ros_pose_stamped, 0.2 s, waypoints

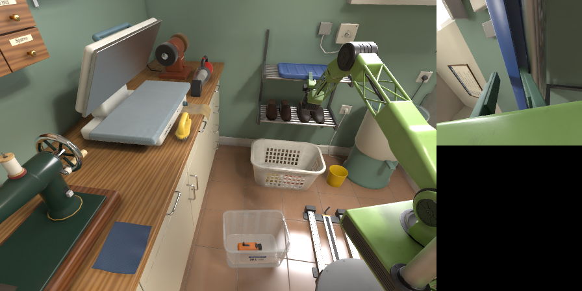R 1182 -123 899, 85 -28 44, 42 -14 -90, 40. Base. Camera -244 749 1473, 79 -13 -61, -16 -99 0
pose: {position: {x: 1.1823, y: -0.1234, z: 0.8990}, orientation: {x: -0.313, y: 0.427, z: -0.688, w: 0.497}}
gripper: {position: 0.0396}
base: {forward: 0.0000, left: 0.0000, turn_left: 0.000}

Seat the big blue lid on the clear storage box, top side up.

pose: {position: {x: 1.1938, y: -0.1274, z: 0.9085}, orientation: {x: -0.313, y: 0.427, z: -0.687, w: 0.497}}
gripper: {position: 0.0395}
